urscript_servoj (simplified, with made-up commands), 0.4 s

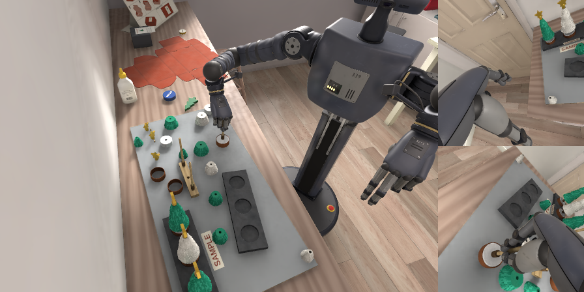R joints 7 60 1 120 86 -83 -35, 409 -302 140, 1 -5 -100, 43 90 -5, 0, tips 15 37 124, 23 48 125, 6 54 126, -10 40 64, -22 40 57. L joints 99 58 -64 119 78 -98 56, 486 238 379, 0 0 -100, -100 0 0, 96, tips 15 12 123, 23 -106 124, 6 -106 125, -10 -40 67, -21 -39 60. Torso joints 764. Base. Camera 986 184 883, -49 -43 -75, -67 74 1
right: servoj([0.1237, 1.0463, 0.0171, 2.0994, 1.5027, -1.4421, -0.6133])
right: rq_move(255)
right: set_thumb([0.015, 0.037, 0.124])
right: set_index([0.023, 0.048, 0.125])
right: set_middle([0.006, 0.054, 0.126])
right: set_ring([-0.010, 0.040, 0.064])
right: set_little([-0.022, 0.040, 0.057])
left: servoj([1.7215, 1.0199, -1.1216, 2.0711, 1.3568, -1.7063, 0.9795])
left: rq_move(0)
left: set_thumb([0.015, 0.012, 0.123])
left: set_index([0.023, -0.106, 0.124])
left: set_middle([0.006, -0.106, 0.125])
left: set_ring([-0.010, -0.040, 0.067])
left: set_little([-0.021, -0.039, 0.060])
set_torso([0.764])
set_base([0.000, 0.000, 0.0000])

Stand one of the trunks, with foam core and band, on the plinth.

right: servoj([0.5256, 0.8253, -0.3334, 2.0337, 1.3206, -1.5298, -0.4223])
right: set_thumb([0.015, 0.040, 0.123])
right: set_middle([0.007, 0.053, 0.125])
right: set_little([-0.021, 0.040, 0.058])
left: servoj([1.7188, 1.0218, -1.1221, 2.0722, 1.3562, -1.7034, 0.9793])
left: set_middle([0.005, -0.106, 0.125])
left: set_ring([-0.010, -0.041, 0.067])
left: set_little([-0.021, -0.038, 0.060])
set_base([0.000, 0.000, -0.0003])
